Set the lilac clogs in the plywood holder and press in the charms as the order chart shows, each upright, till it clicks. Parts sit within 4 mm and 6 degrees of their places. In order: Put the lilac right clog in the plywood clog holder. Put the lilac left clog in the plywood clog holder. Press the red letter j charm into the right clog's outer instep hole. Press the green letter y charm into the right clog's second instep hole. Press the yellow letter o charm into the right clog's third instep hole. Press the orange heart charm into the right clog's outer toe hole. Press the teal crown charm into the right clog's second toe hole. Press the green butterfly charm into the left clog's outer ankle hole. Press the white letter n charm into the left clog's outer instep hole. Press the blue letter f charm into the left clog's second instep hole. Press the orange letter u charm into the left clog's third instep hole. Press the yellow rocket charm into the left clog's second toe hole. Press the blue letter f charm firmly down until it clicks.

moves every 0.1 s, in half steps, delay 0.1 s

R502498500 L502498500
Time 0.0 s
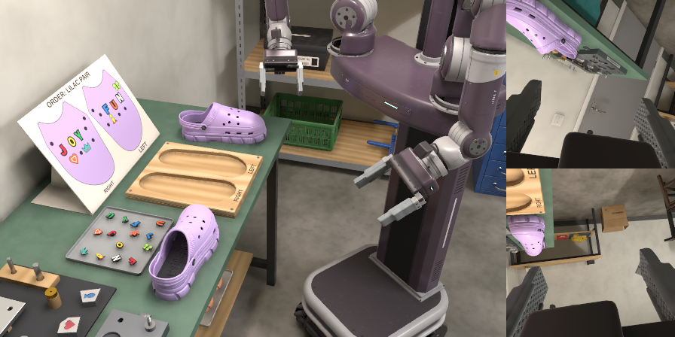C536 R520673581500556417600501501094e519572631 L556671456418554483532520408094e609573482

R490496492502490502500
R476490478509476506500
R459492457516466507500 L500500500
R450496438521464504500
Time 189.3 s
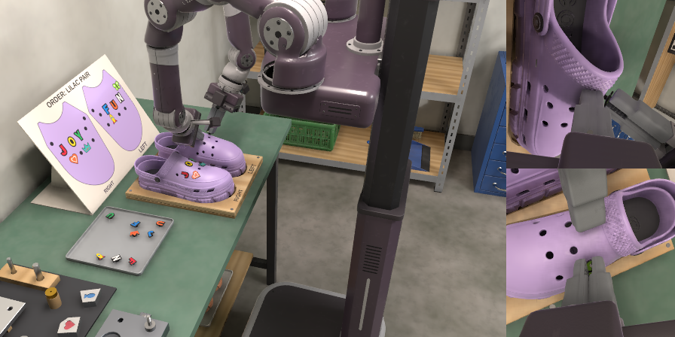C536 R467699575458586473416474547005e493580589 L459697567520570568521429567000e456589521

R478514512472490501500
R476516511474490501500
R477516508473488499500
R477518508475488499500
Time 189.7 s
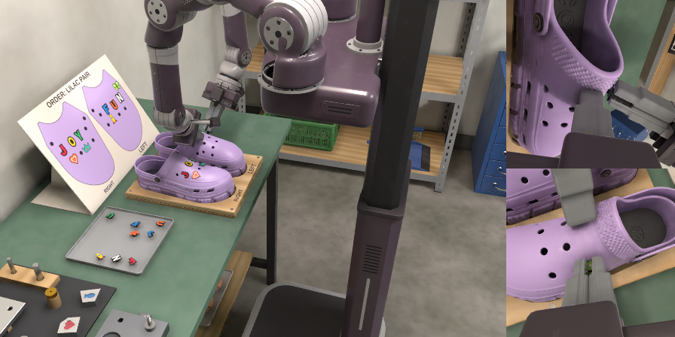C536 R465700577462577449411485544004e490587605 L459697566520571568521429567000e456589521

R483516505475486499500
R484516503479482496500
R492514500484480493500
R493512497493486493500
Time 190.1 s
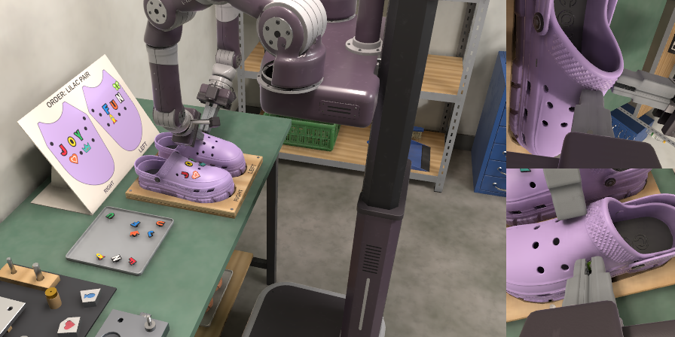C536 R463702579470569434407494535004e489593611 L459697566520571568521429567000e456589521

hold
R497504494
hold
hold
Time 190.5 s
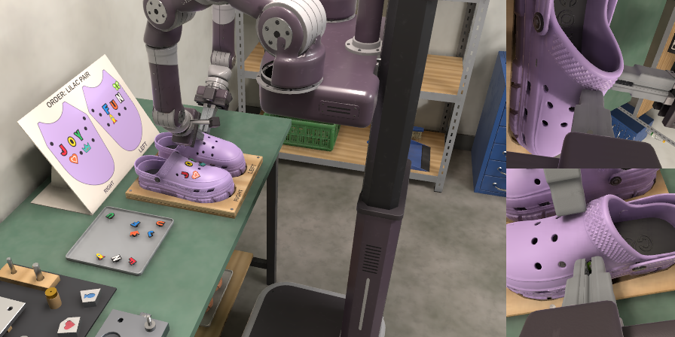C536 R463703579475569432405496532004e488596612 L459697566520571568521429567000e456589521

hold
R494504489488500490500
R491506485480500481500
R490506481491502485500
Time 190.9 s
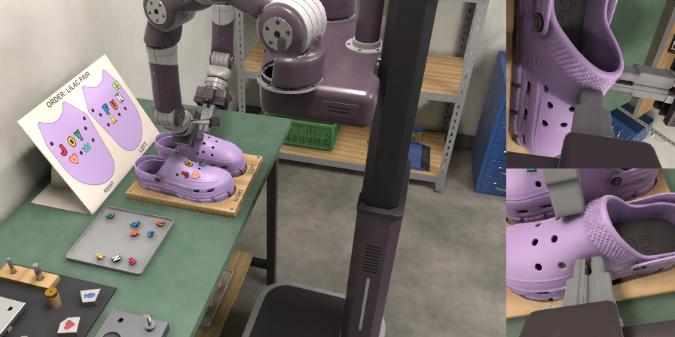C536 R462703579478567429405502532004e488596612 L459697566520571568521429567000e456589521

R490506480505506495500
R490506480
hold
hold
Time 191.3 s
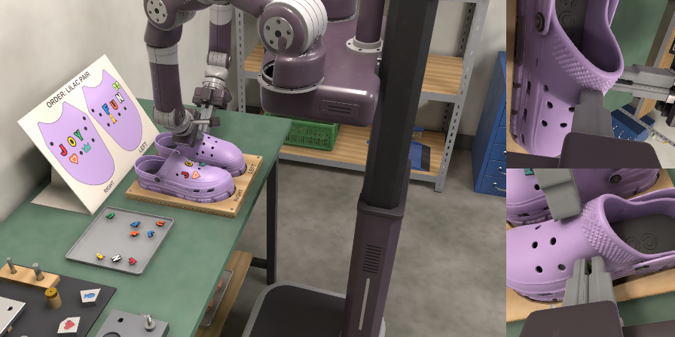C536 R462703578479569431406506534005e486596611 L459697566520571567521430568000e456589520

R493506483
R493506483498500500500
R494506479497492494500
R494506477494482489500
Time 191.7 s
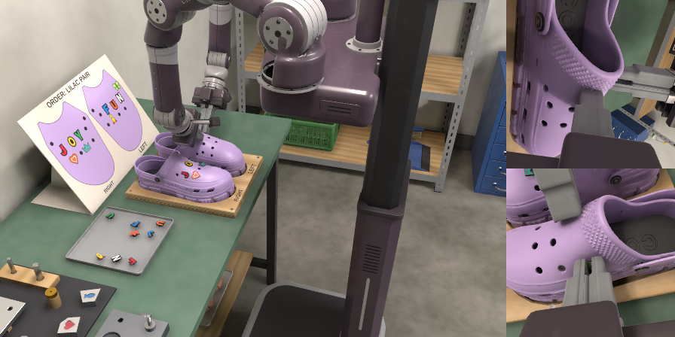C536 R462703578480569431406506533004e486596611 L459697566520571567521430568000e456589520

R496506476493476487500
R496506476494480489500
R495506474496498499500
R493506475498516511500
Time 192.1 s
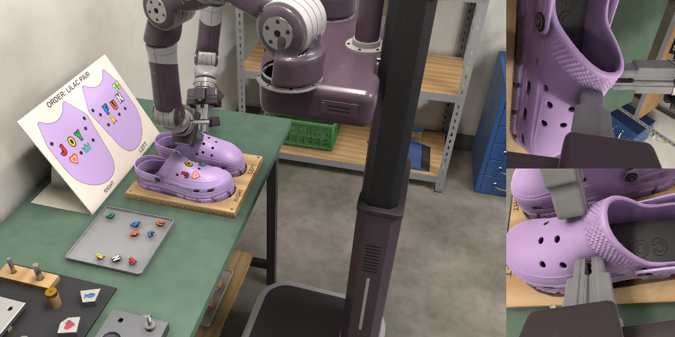C536 R462703577496569428403515519004e483597609 L459697566520571567521430568000e456589520

R493506475499526518500
R494506477501526516500
R494506477498518511500
hold
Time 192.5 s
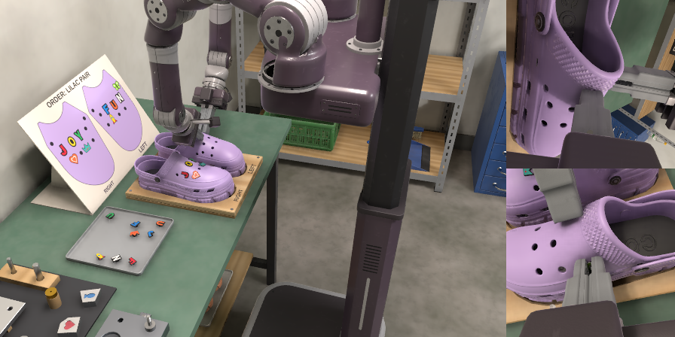C536 R462703577477570433407503536004e486595610 L459697566519571567521430568000e456589520

hold
hold
R492508477493488493500 L497512507
R494508477491478487500
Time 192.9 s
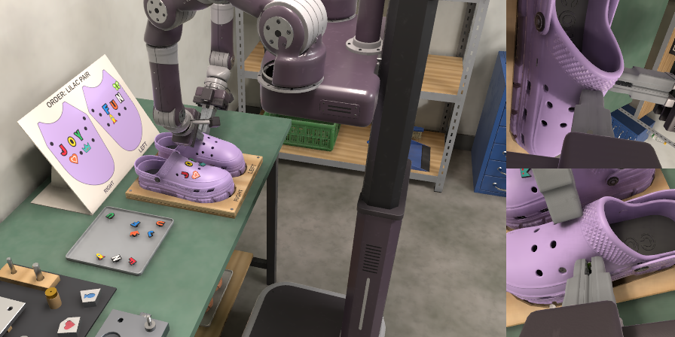C536 R462703577476569432407503536004e487595610 L459697566520571567521430568000e456589520

R494508477489474486500
R496510476488480488500
R496510476488496500500
R494510477486514511500
